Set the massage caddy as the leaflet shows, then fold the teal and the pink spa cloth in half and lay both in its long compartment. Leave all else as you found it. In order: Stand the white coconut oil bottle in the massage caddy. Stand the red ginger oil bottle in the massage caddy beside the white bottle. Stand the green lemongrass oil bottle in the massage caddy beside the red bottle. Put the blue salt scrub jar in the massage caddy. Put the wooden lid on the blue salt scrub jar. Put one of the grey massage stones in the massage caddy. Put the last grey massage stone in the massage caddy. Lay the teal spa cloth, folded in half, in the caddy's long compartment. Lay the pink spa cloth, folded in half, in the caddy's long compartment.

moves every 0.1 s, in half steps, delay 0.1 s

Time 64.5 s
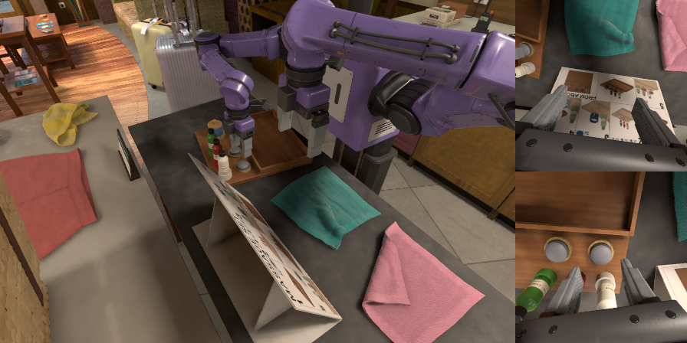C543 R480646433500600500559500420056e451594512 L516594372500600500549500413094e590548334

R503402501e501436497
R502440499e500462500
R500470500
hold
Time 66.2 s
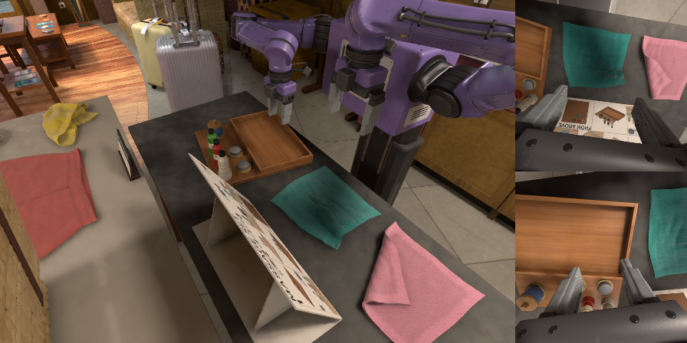C543 R513630453500600500559500419056e485583531 L548594392500600500549500413094e622549353

B455500499
B468500501
B482500500
hold
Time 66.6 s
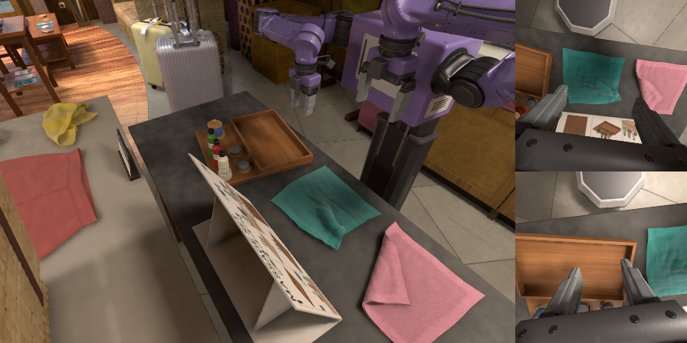C543 R531630463499600500558500419056e502583541 L566594402500600500548500412094e639549362

hold
hold
hold
hold
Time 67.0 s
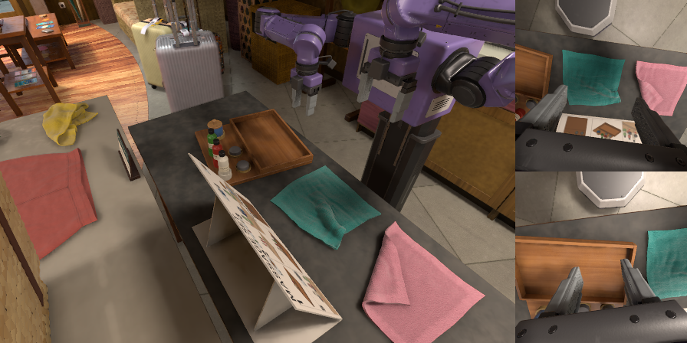C543 R531630463500600500558500419056e503583542 L565594402500600500548500412094e639549363

R503498501
hold
hold
hold
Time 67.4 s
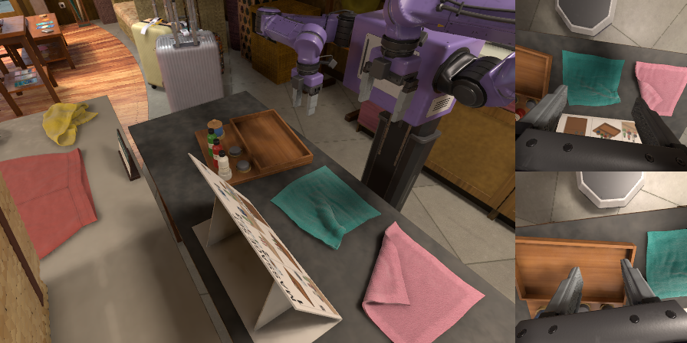C543 R531630463500600500558500419056e503583542 L566594402500600500548500412094e640549363

hold
hold
R500500496500494500500 L498506496500494500500
R498502487500488500500 L496514491500486500496
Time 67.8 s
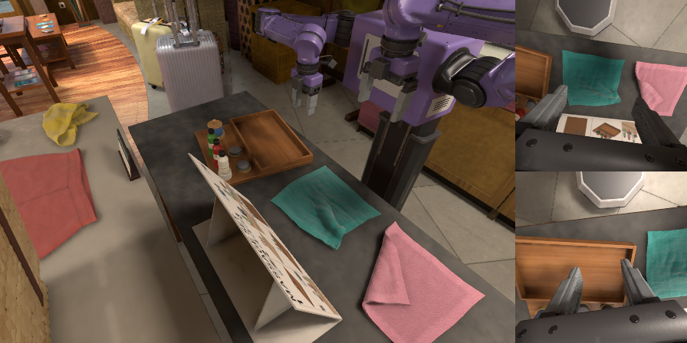C543 R531630463500600500558500419056e503583542 L566594402500600500548500412094e640549363

R495504476500476500500 L493524481500474500500
R494504465500466500500 L492534473500462500497
R494504459500458500500e496522458 L491540467500456500500
R494506454500456500500 L490544465500452500497
